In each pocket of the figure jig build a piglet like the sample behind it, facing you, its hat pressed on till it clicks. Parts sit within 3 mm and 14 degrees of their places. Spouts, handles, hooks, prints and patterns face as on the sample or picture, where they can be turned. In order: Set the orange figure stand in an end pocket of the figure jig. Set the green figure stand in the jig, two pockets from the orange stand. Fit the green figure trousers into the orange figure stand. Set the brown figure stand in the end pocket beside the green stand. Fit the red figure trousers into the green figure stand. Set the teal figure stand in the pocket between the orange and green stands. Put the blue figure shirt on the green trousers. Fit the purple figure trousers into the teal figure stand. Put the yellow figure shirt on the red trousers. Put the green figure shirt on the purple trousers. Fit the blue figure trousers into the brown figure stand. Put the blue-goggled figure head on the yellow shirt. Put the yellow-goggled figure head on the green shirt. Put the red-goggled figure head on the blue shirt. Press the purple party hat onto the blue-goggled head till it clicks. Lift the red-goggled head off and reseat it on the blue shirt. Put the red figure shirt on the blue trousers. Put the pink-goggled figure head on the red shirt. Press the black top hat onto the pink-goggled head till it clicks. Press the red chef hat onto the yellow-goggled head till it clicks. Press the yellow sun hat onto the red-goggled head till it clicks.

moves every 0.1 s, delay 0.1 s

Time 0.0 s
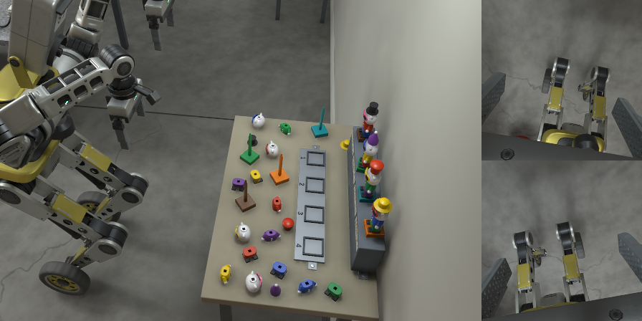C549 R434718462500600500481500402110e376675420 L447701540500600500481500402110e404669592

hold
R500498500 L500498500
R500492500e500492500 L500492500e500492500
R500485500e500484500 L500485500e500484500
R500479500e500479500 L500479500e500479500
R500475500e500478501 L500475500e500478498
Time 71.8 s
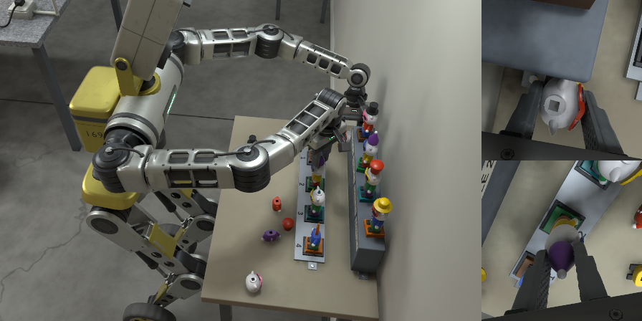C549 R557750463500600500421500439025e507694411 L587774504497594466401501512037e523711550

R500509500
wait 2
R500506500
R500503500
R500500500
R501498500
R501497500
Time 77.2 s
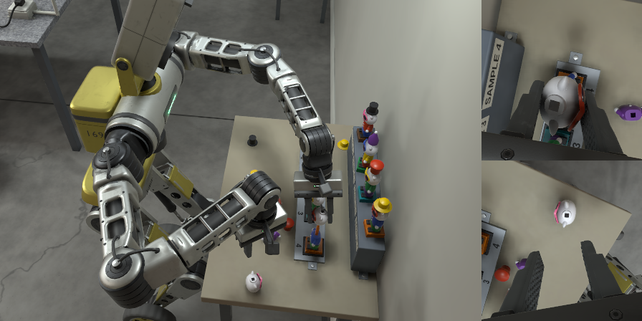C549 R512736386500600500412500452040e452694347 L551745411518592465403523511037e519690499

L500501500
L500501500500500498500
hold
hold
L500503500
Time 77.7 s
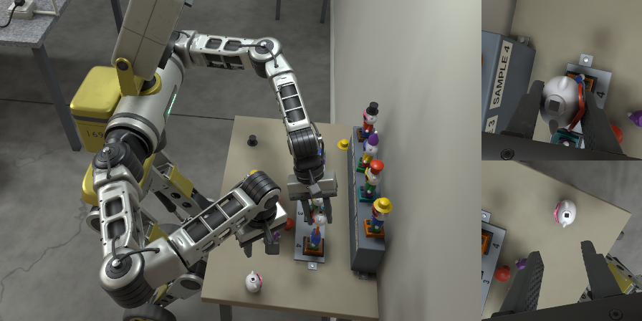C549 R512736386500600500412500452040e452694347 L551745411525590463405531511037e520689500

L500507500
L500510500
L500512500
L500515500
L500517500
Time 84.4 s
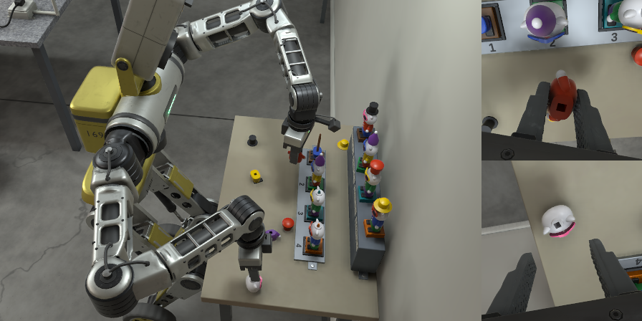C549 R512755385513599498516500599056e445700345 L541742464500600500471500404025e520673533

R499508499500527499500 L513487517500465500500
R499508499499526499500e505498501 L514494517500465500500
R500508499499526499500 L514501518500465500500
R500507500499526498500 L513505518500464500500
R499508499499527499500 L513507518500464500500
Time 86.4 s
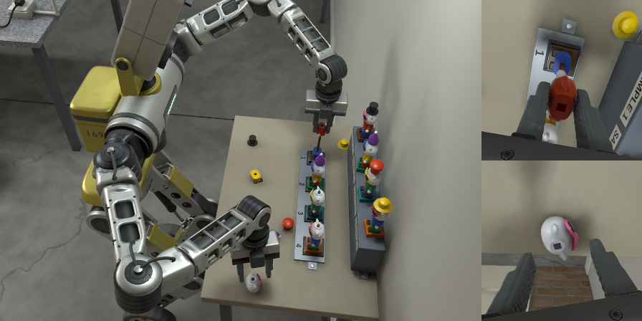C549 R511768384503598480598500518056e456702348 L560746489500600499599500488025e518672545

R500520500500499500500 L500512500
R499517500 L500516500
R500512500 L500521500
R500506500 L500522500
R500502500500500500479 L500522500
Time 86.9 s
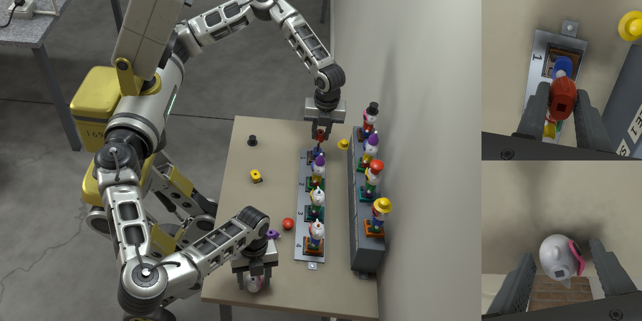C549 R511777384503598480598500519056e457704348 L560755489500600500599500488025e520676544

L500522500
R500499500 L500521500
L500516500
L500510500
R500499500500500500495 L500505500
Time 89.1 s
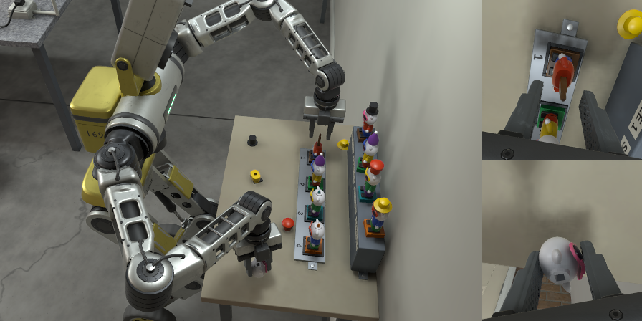C549 R515767394508598482590500543039e463701351 L559748489500600500599500483038e519675546

R518482537500472500500 L489490505500521500500e494492508
R518483537500471500500 L485497506500528500500e495497512
R518483536500471500500 L482500507500532501500e496501515
R518482537500472500500 L482501508500534501500e496503516
R518482537501472499500 L481502508500535500500e496504515
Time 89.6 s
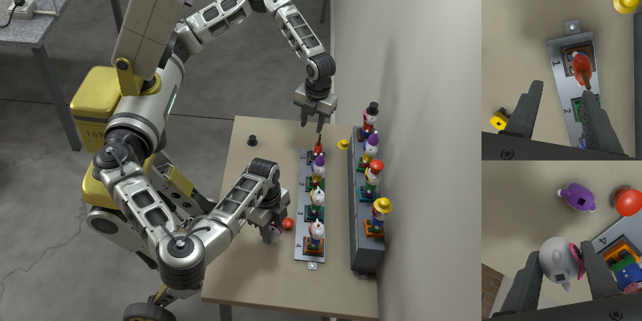C549 R525757414516598488556501583039e478695359 L551745493500600499577500437038e516673553

R517483537501471499500 L481506508500535500500e495504516
R517483537500471500500 L481508507500535500500e496504513
R518483537500472500500 L481510507500535500500
R518483537500472500500 L481511508500535500500
R517483537500471500500 L481511508501535500500
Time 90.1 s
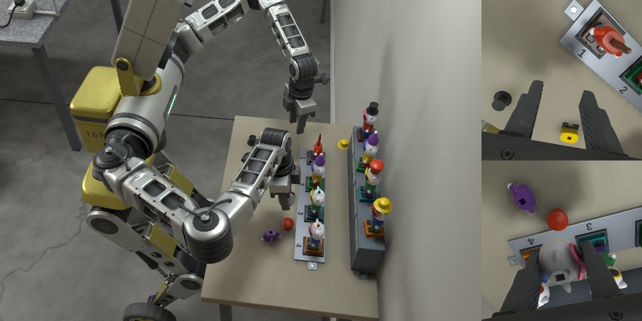C549 R534748434520598498506500600039e490691371 L541750497500600499522499403038e514676561

R517482537500471500500 L482510508501535500500
R518482537501471499500 L482511507500535501500e496505512
R518483537501471499500 L481511507500535501500
R517485537500471500500 L481510508500535500500
R517486537500471500500 L481511508500535500500
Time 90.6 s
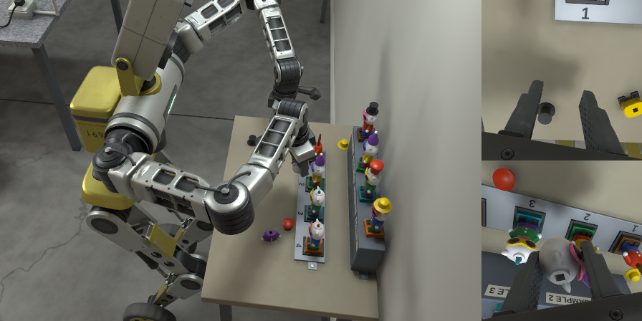C549 R544739454517598509453500588039e499689386 L531755501500600500458500409038e512680567

R517490537500472500500 L481511508500535500500
R517495536500472499500 L481511507500535500500e496505508
R517500536501471499500 L481510507500535500500e496504506
R518503536501471499500 L482510508500535500500e495505509
R517508537500471500500 L481511508500536500500e496507507
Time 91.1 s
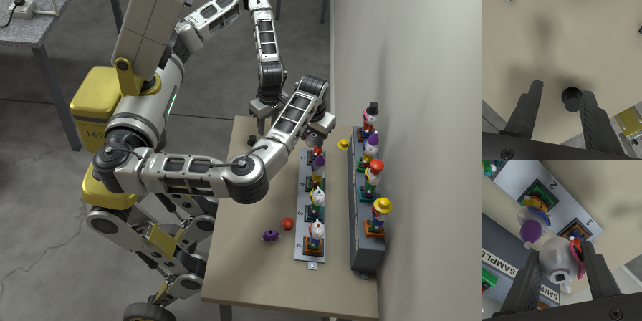C549 R553737474510598517415500552039e506691406 L521761505500600500411500454038e509683572

R516513536500472500500 L481511508501535500500e497506507
R515514530500476499500 L483510507501532500500e497505507
R512514523500481499500 L485508506500528501500e496505507
R508510516500488499500 L489506504500520501500
R504507509500493499500 L493504502500513500500
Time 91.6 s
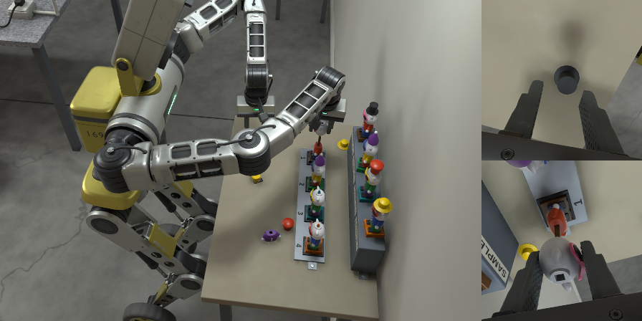C549 R559743489503598520401500515039e508696427 L512766508500600500400500507038e507686576

R502503503
R501501501500499500500
hold
L500500501500500500500
hold
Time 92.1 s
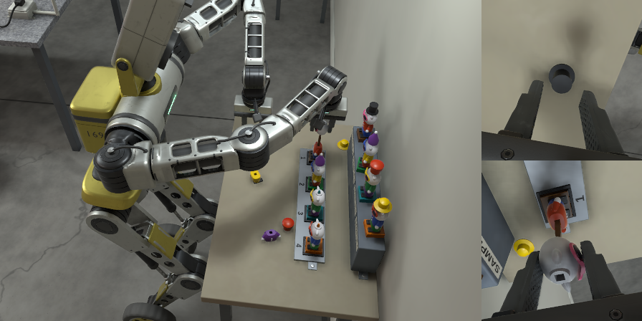C549 R560744490502598520401500512039e507697428 L511766508500600500401500512038e507687576

L500500500
hold
R500503500
R500506500
R500510500
R500512500
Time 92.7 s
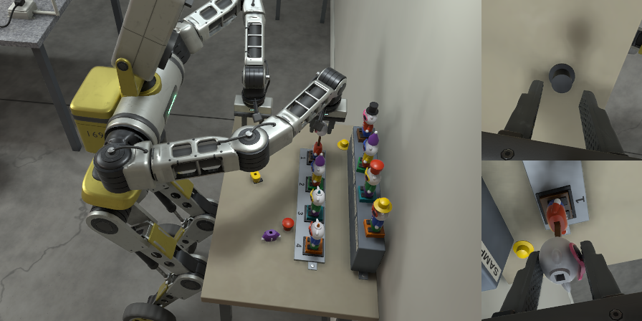C549 R560747490502598520401500512039e508698428 L511766508500600500401500512038e507687576

R500515500
R500517500
R500518500
R500518500
R500514500
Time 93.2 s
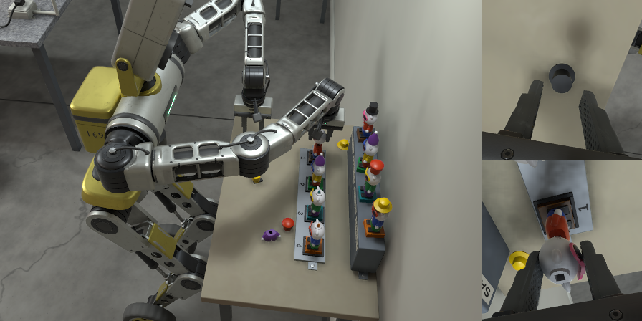C549 R560756490502598520401500512039e508703428 L511766508500600500401500512038e507687576

R500510500 L500501500
R500505500 L500507500
L500515500
R500501500 L500519500
R500501500500500500514 L500520500
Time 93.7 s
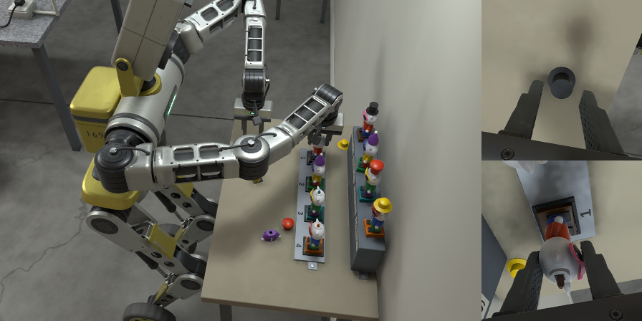C549 R560759490503598520401500512039e508704428 L511772508500600500401500512038e509689575

R500500500 L500516500
R500499500 L500511500
R500493500 L500506500
R500486500 L500502500500500500462
R500473500
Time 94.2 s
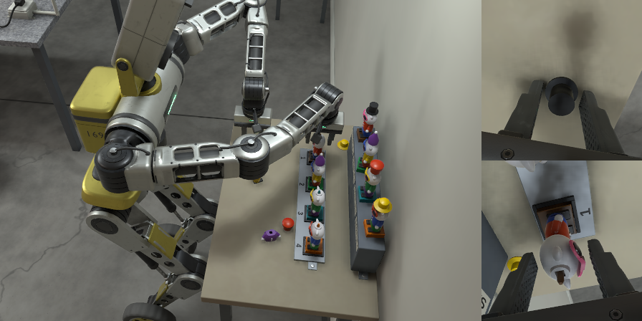C549 R560756490503598520401500512053e508703428 L511777508500600500401500512023e510692574

R500462499
R499454498500501500500 L500499500
R498453496500503500496 L500498500
R494462486500510500500 L501494500
R490474475500518500500 L503489499
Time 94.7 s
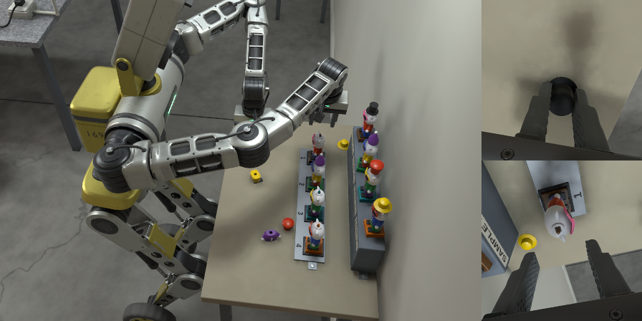C549 R559734487504598519402500519049e507691425 L512776509500600500401500512022e510692574

R487491464500525500500 L510481495e499487498
R484505459500530500500 L518475493
R482516455500533501500 L528472489
R481520455500534501500 L535472486
R481523454500534501500 L538473484
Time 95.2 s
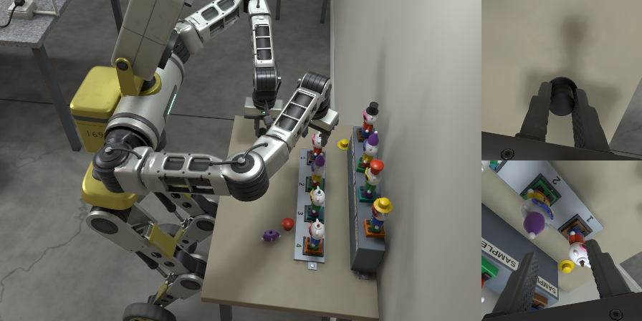C549 R550736465514598514427501568049e504690397 L523763504500600500401500512022e511685571

R481524455500534500500 L538473484
R481526456500533500500 L539473484e508488481
R482528457500532501500 L539473485e508488478
R483532459500530501500 L540475485e509491477
R485535463500528501500 L540478484e510495475
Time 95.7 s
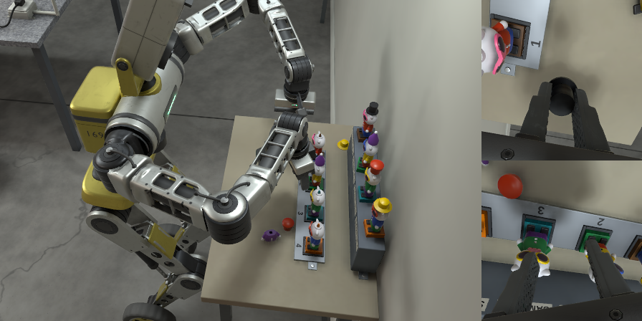C549 R541751441520598504478500598049e494694376 L544749496500600501401500512022e515679560

R487535468500524500500 L538484484e511498473
R489532472500520500500 L533492486
R492523480500515501500 L525498491
R495514488500509500500 L516501495
R497507495499504500500 L507501498
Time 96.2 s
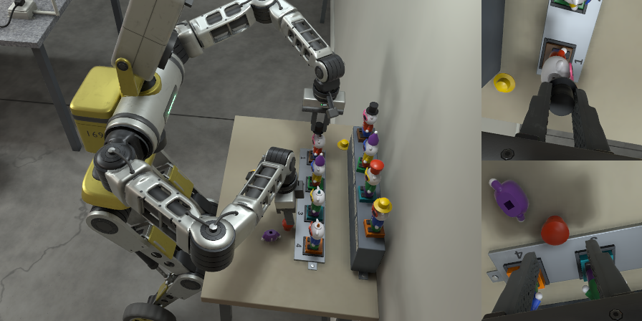C549 R536765428520598498511500599049e488701368 L560744489500600500401500513022e520680549

hold
L500500500
hold
R500501500
R500506500 L500503500
R500513500 L500507500
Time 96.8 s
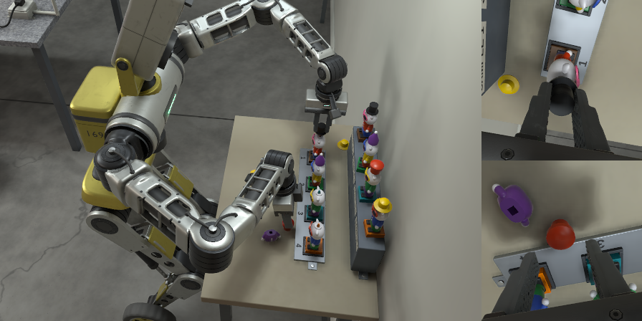C549 R535766428520598497512500599049e488701368 L560744489500600500401500512022e520681549

R500518500e502505502 L500509500
R500519500 L500508500
R500515500 L500507500
R500510500 L500506500
R500505500 L500506501
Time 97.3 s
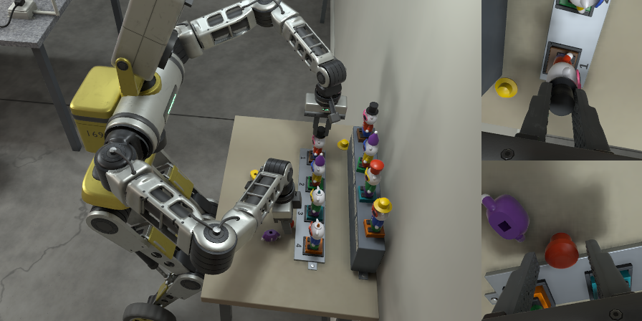C549 R535775428520598497512501599049e489705369 L560749489500600500401500512022e521682549

R500502500500500500460 L500505501
R501500500500500500460 L500507501
R501500500500500500460 L500508500
R501499500500500500490
R500500500500500500490
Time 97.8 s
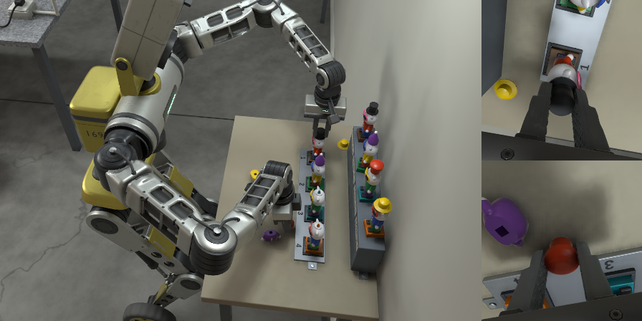C549 R535776428520598497512500599031e489705369 L560749489500600500401500512022e521683548

R500500500500500500490 L500508501
hold
R501500500
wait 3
L500504501
L500501501
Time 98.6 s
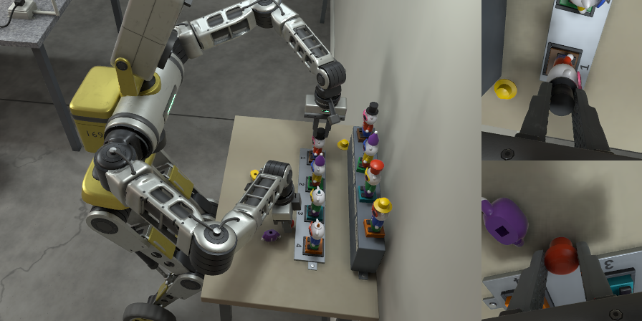C549 R535776428520598497512500599031e489705369 L560749489500600500401500512022e521683549

L500498500
L500496500
L500496500
L500497500
hold
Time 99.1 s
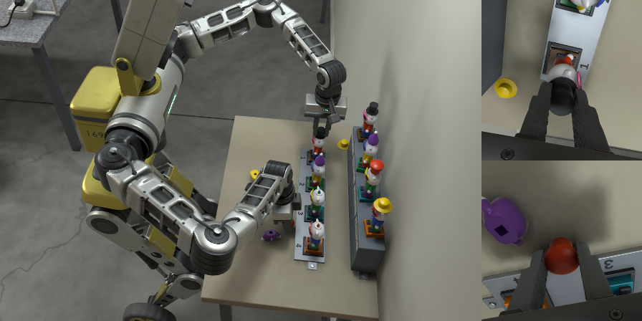C549 R535776428520598497512500599031e489705369 L560748489500600500401500512022e521683549

hold
R500497500 L500501500
R500492500 L500503500
R501485500
R502479501 L500501500500500500515
R504472502 L500499500
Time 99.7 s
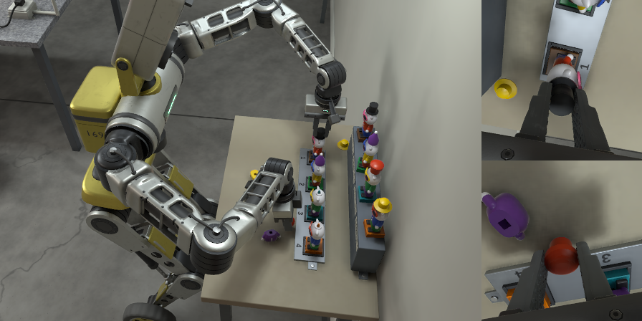C549 R536771428520598497512500599031e489702369 L560749489500600500401500512022e521683549

R506466503 L500498500e499496499
R508463504 L500494500e498493499
R510462505 L499488500
R513464507 L499478501500499500500
R516467508 L498472502499498500500
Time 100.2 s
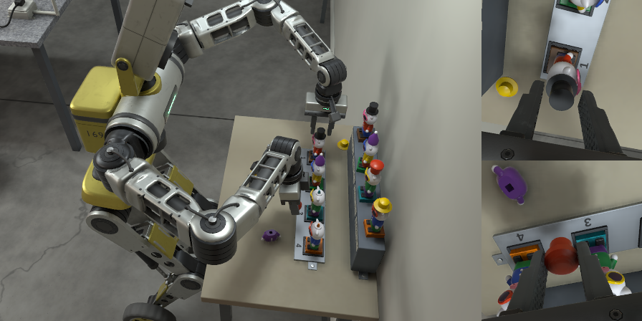C549 R540752430520598497512500599031e491694372 L560745489500600500401500512037e520680549

R520475509 L495476505497494500500
R523483511 L492486510495489501500
R523493511 L493497515493483500500
R521499510 L498506518490479500500e488504531
R516503507 L509512520489476499500
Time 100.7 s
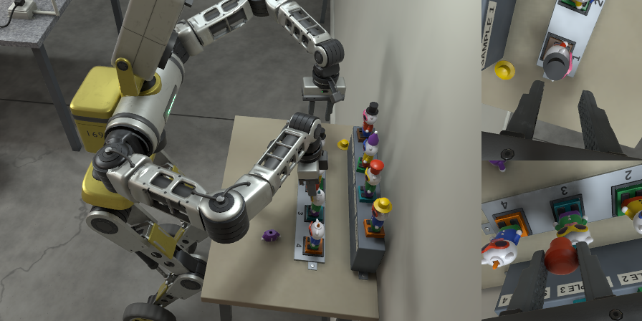C549 R551742436519598497512501599031e497691381 L557737494501600492400501492037e515678560

R510503504 L521515519489475498500
L531522515490477497500
R501500501 L536529512492480497500
L535535509494484497500
L532538506495487497500e508518494
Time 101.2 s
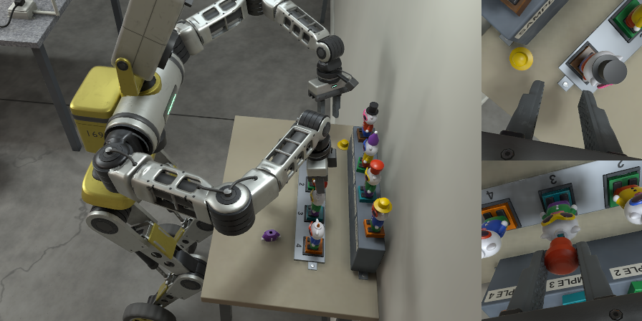C549 R555743437520598497512500599031e498691383 L573751503513596476413499450037e514688567

L529536504496490497500e508515491
L526530504497492497500
L518521502498495498500
L511513501499497498500
L505505500
